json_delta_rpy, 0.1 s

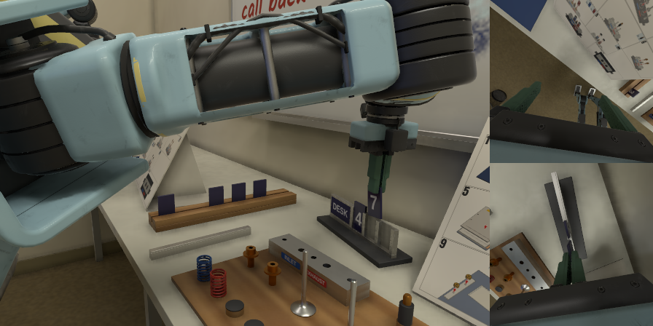R 580 -426 128, 2 4 -100, 78 -63 -1, 4. L 491 323 294, 0 0 -100, 0 -100 0, 110. Base. Camera -89 -581 322, 80 55 -23, 56 -83 0

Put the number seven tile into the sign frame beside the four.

{"right": {"position": {"x": 1.0, "y": 1.7, "z": 0.1}, "grip": 0.00}}
